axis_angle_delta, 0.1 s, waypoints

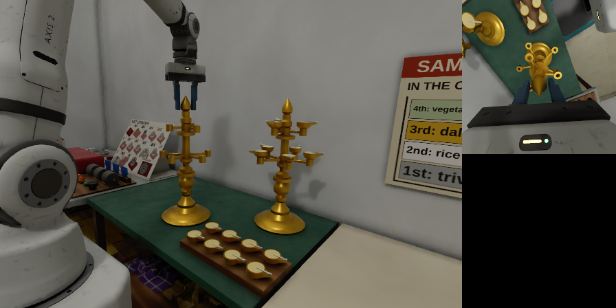R 502 138 360, 0 0 -100, -90 44 0, 38. Camera -26 -438 369, 78 59 -20, 61 -79 3

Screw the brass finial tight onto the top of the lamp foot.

position: 0.0 0.0 0.0; rotation: 0.00 0.00 1.00 41.0
